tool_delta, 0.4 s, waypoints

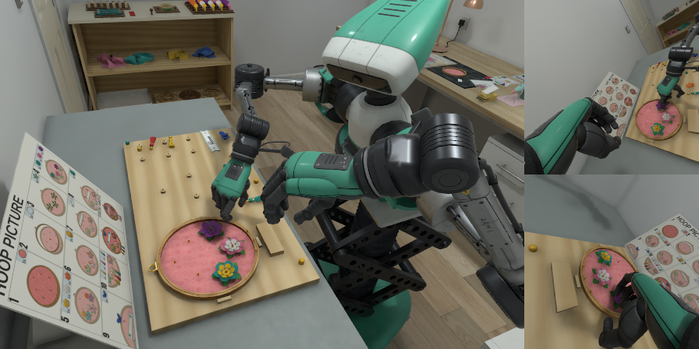R -32 625 638, -1 100 -1, -44 -1 -90, 26, tips 16 18 107, 16 75 108, 6 44 74, -10 42 64, -22 40 58. L 63 347 365, -23 97 12, 88 26 -40, 12, tips 15 -33 125, 21 -60 125, 4 -60 126, -12 -61 122, -28 -63 109. Base. Camera 1504, 4 61 79, 100 -6 0

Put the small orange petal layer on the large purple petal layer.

R444370510500501445501t500499500i500501500m500500500r500499502l501498502 L500501500500500500501t500500500i500500500m500500500r500500500l500500500 B500500500
